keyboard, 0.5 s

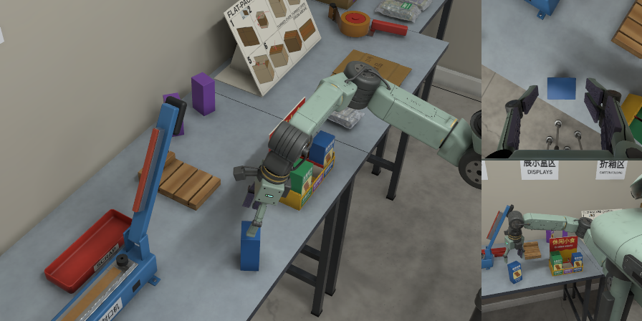R 39 1134 1038, -29 96 1, 3 0 100, 78. Base. Camera 2098, 1 68 74, 100 -1 0

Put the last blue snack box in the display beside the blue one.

> a1 f33 s1 i1
